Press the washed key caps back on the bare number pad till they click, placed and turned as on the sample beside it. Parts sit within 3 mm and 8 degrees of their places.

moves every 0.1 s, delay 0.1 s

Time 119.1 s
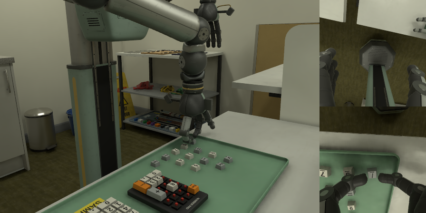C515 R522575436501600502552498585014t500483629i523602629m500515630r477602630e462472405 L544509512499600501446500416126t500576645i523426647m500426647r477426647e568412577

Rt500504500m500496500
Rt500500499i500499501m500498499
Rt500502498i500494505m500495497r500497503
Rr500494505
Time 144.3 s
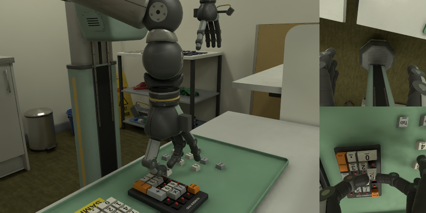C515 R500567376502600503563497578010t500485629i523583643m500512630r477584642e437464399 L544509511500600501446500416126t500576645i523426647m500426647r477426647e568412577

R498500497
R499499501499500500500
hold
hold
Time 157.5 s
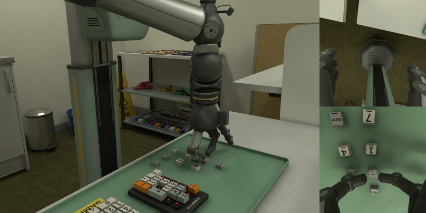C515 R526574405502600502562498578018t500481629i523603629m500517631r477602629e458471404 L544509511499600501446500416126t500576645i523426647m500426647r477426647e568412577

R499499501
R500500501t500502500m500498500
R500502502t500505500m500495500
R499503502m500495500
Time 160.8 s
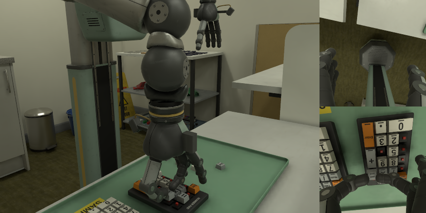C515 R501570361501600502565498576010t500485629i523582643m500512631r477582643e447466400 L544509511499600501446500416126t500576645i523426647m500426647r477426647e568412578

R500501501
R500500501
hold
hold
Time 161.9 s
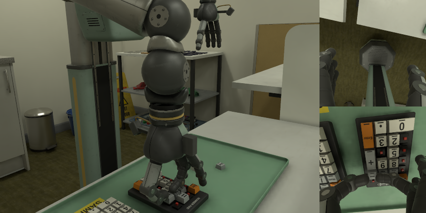C515 R501570361501600502565498576010t500485629i523582643m500512631r477582643e447467400 L544509511499600501446500416126t500576645i523426647m500426647r477426647e568412578

Rt500501500m500497499
R499498501500500499500t500500501m500499500
Rt500499500m500501500
R499497501501500499500
R500495502502499499500t500498500m500502500
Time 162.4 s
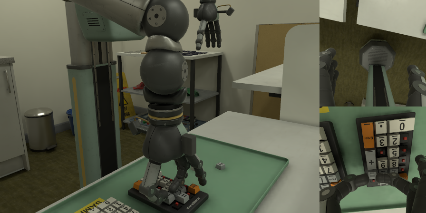C515 R501570361502600502565497576010t500485629i523582643m500513631r477582643e446467400 L544509511499600501446500416126t500576645i523426647m500426647r477426647e568412578

R501492502503498498500t500496500i500508495m500504500r500508495
R505494507t500497500i500513492r500513492
R508498513501500499500i500513491r500513491
R507501511i500510493r500511492
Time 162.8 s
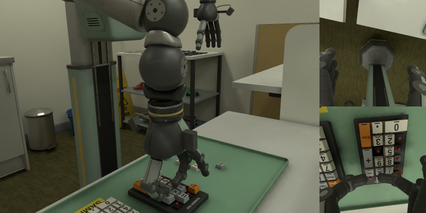C515 R503568363504600505563493577017t500482629i523593637m500516631r477593636e446466400 L544509511499600501446500416126t500576645i523426647m500426647r477426647e568412578

R502503505i500509493r500508494
R500504501i500507495
R499505501i500504497r500504497
R499505501i500502499
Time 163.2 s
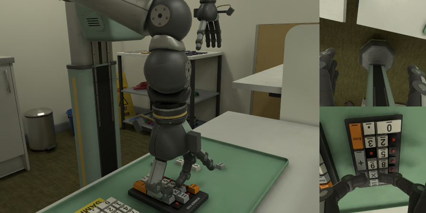C515 R504570364504600505564493577017t500482628i523602630m500517631r477602630e447467401 L544509511499600501446500416126t500576645i523426647m500426647r477426647e568412578

R499506502
hold
Rt500499503
hold
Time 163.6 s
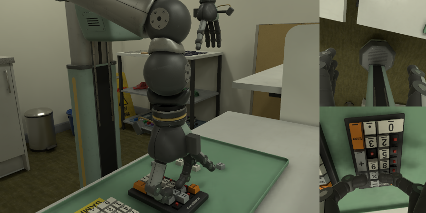C515 R504571364504600505564493577017t500483627i523603629m500517631r477603629e447468401 L544509512499600501446500416126t500576645i523426647m500426647r477426647e568412577

Rt500498503
R500503503t500498504
R501496504
R505489509500500500500t500497504
R515490520500502500500
R526493531499505500500t500500499
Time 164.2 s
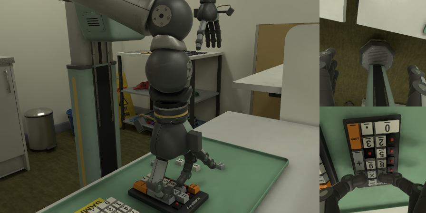C515 R506569366504600505564494577019t500480631i523602629m500517631r477603629e446466400 L544509511499600501446500416126t500576645i523426647m500426647r477426647e568412578

R532497539499506501500t500501498e521500504
R533498541499506501500
R534499541499506501500
R533500541499506501500
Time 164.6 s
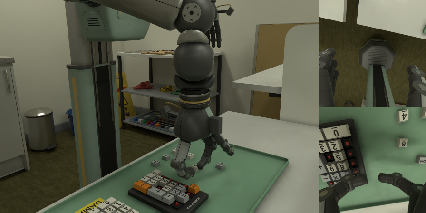C515 R520568382503600503571495571018t500481629i523602629m500517631r477603629e455467402 L544509512499600501446500416126t500576645i523426647m500426647r477426647e568412578

R532502538499505501500
R528506535499504501500
R518513523500503501500
R508516511500502500500
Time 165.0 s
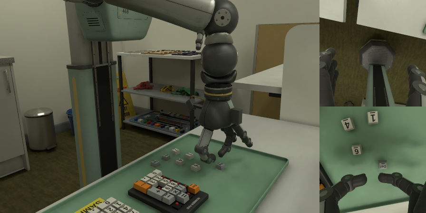C515 R533570397502600501575498566018t500481629i523602629m500517631r477603629e466471407 L544509511499600501446500416126t500576645i523426647m500426647r477426647e568412577

R502510504
hold
R499499500
hold
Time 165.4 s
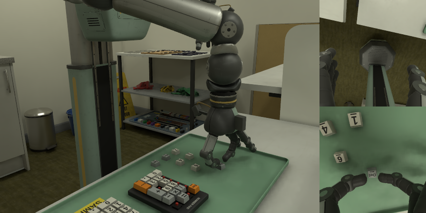C515 R534574398502600501576498565018t500481629i523602629m500517631r477603629e467472408 L544509511499600501446500416126t500576645i523426647m500426647r477426647e568412577

Rt500501500m500498500
R499501501500499500500t500505500m500495500
R499503501
Rm500496500
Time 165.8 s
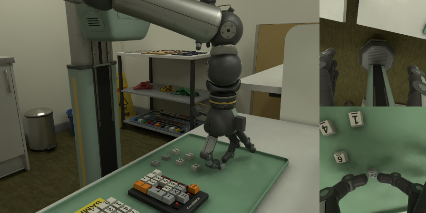C515 R534575398502600502576498565011t500484629i523602629m500513631r477603629e467473408 L544509511499600501446500416126t500576645i523426647m500426647r477426647e568412578

R500500501t500500499m500498499
Rt500502498i500497502m500495497r500497502
Ri500494505r500494505
Ri500494505r500494505
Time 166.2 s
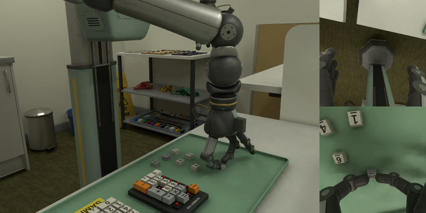C515 R534576398502600502576498565010t500485629i523600631m500512630r477601631e467473408 L544509512499600501446500416126t500576645i523426647m500426647r477426647e568412578

R499497501t500503499i500494505m500495498r500494505
R499489500i500494505r500494505
R497481498500499500500i500493505r500493505
R489479486500498500500m500495498e492487494
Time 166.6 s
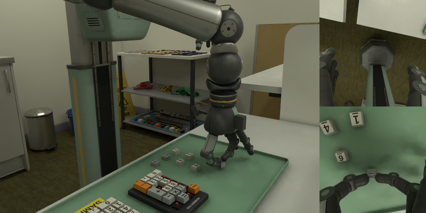C515 R534573398502600501576498565010t500485629i523594637m500512630r477594636e466472407 L544509511499600501446500416126t500576645i523426647m500426647r477426647e568412577

R479481473500497500500t500504498i500498501r500498501e484485492
R471488462500495500500i500497501r500497501
R468495457500494500500i500497502r500497502
R467500455500495500500i500495503r500495503
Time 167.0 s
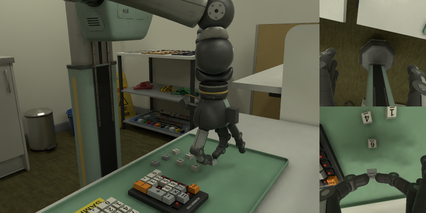C515 R523567383502600502571498571010t500485629i523588640m500512631r477588640e457466403 L544509511499600501446500416126t500576645i523426647m500426647r477426647e568412577

R468499455499495500500i500495503m500494497r500495503
R469499459499495501500i500497501r500497501
R471499462499495501500
R477500470499496500500i500498501r500498501
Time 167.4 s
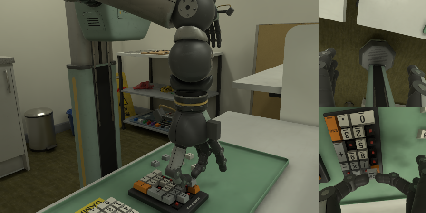C515 R511567366501600502566498575010t500485629i523583643m500512631r477584642e453466402 L544509511499600501446500416126t500576645i523426647m500426647r477426647e568412577

R484502479
R491501490500499500500
R497499498
hold
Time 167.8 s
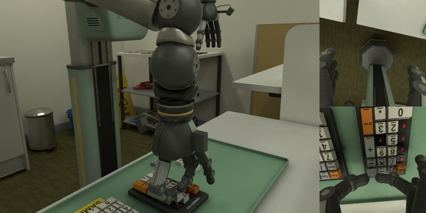C515 R505568357501600502563498577010t500485629i523582643m500512631r477582643e452467402 L544509511499600501446500416126t500576645i523426647m500426647r477426647e568412578

hold
R500501502
R500503502
R500503502
R500503501
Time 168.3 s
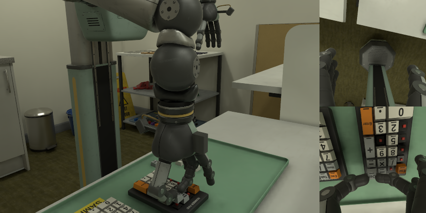C515 R505569358501600502564498577010t500485629i523582643m500512631r477582643e453468402 L544509511499600501446500416126t500576645i523426647m500426647r477426647e568412578

R500502502
R499501502
R499500502
hold
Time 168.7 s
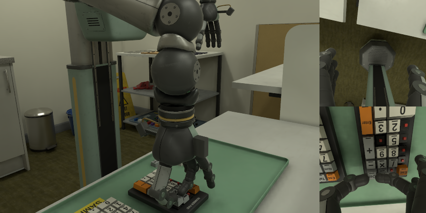C515 R505570358501600502564498577010t500485629i523582643m500512631r477582643e453468402 L544509511499600501446500416126t500576645i523426647m500426647r477426647e568412578

hold
Rt500503499m500496498
R499498501501500499500t500501499m500498499
Rt500499500m500501500
R499497502
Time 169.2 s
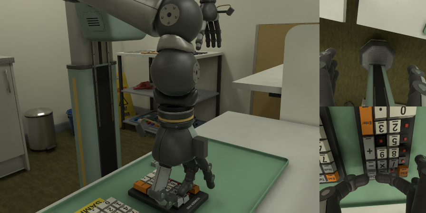C515 R505570358502600502563497577010t500485629i523582643m500512631r477582643e453468402 L544509511499600501446500416126t500576645i523426647m500426647r477426647e568412578

R500495502501500499500t500498500m500502500
R500493502503500497500t500496500i500508496m500504500r500508496
R504494508t500497500i500514492m500504500r500514492
R508498512i500513492r500513491
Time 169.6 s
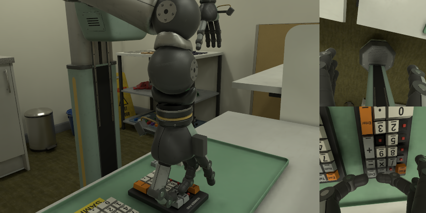C515 R505569358505600505563493577015t500482629i523586641m500515631r477587641e452468402 L544509511499600501446500416126t500576645i523426647m500426647r477426647e568412578

R507501510i500512491r500511491
R502503504i500506495r500508493
R499504502i500504496r500506495
R499505502i500504497r500504497
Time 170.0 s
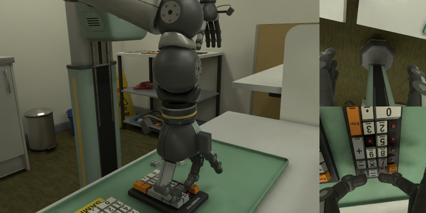C515 R508570361505600505563493577018t500481629i523599633m500517631r477600631e453469402 L544509511499600501446500416126t500576645i523426647m500426647r477426647e568412578

R499505502
R499506502t500500501
R500506502
hold
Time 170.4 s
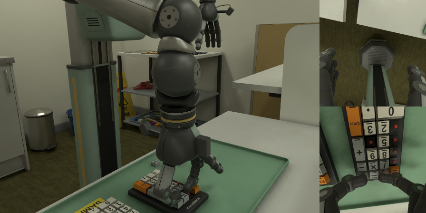C515 R508571360505600505564493577017t500482627i523602630m500517631r477603629e453469402 L544509512500600501446500416126t500576645i523426647m500426647r477426647e568412577

Rt500498504
hold
R500502503
R501496505t500497505
R501489509t500497505e496491497
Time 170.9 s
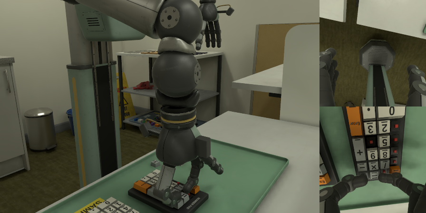C515 R508571361505600505564494577017t500482628i523602630m500517631r477603629e453469402 L544509512499600501446500416126t500576645i523426647m500426647r477426647e568412577

R503489522500501500500
R505493537499503501500t500500499
R506497546499504501500t500501498
R507499550500504501500
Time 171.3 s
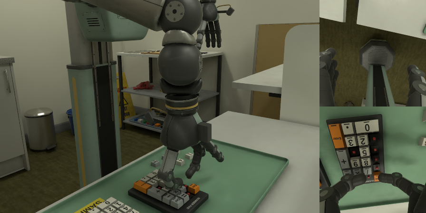C515 R510568372504600504566495575019t500480631i523602630m500517631r477603629e448466401 L544509511499600501446500416126t500576645i523426647m500426647r477426647e568412578

R508499550500504501500
R509499550499504501500
R508499549499504500500e504500501
R507500549500503500500
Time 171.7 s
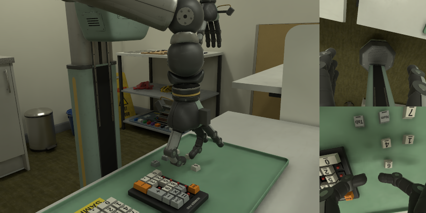C515 R513568393503600502570497571018t500481630i523602630m500517631r477603629e444467400 L544509511499600501446500416126t500576645i523426647m500426647r477426647e568412578

R507502546500503501500
R506507540499503501500
R505512526
R501516513500501500500
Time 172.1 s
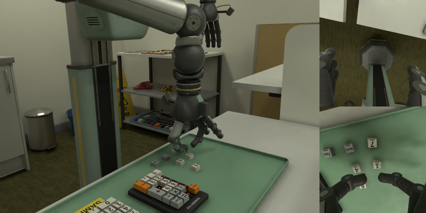C515 R517570411502600501573498568018t500481630i523602630m500517631r477603629e448468401 L544509512499600501446500416126t500576645i523426647m500426647r477426647e568412577

R499511504
R499503501
hold
hold
R501501501500499500500t500502500m500498500
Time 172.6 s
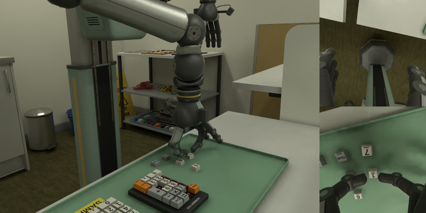C515 R517574413502600501574498567018t500481630i523602630m500517631r477603629e450471402 L544509511499600501446500416126t500576645i523426647m500426647r477426647e568412577

R501504501500498500500t500505500m500495500
R500503501500498500500m500495500
Rt500505499
Rt500501498i500499501m500497498r500499501
